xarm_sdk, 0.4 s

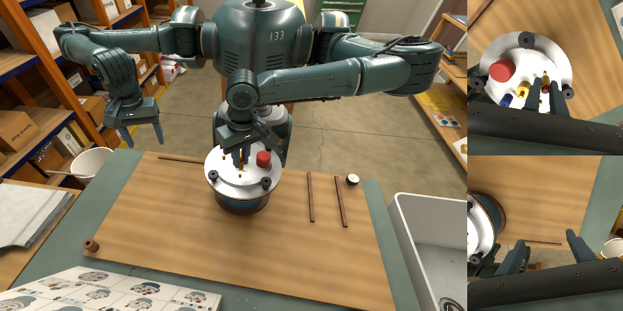R 387 -261 265, 1 1 -100, 32 -95 0, 70. L 401 4 244, 0 0 -100, 63 -77 0, 15. Base. Camera 774 51 676, -67 -12 -74, -16 99 -1
right.set_servo_cartesian([387.0, -260.5, 265.3, -179.8, -0.4, 18.9])
right.set_gripper_position(543)
left.set_servo_cartesian([401.2, 4.1, 244.4, 180.0, 0.0, 39.3])
left.set_gripper_position(119)
base.move(0.0, 0.0, 0.0)

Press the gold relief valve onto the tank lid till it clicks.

right.set_servo_cartesian([387.2, -260.4, 265.2, -179.8, -0.4, 18.9])
left.set_servo_cartesian([400.0, 3.8, 224.5, 179.9, -0.1, 39.3])
left.set_gripper_position(64)
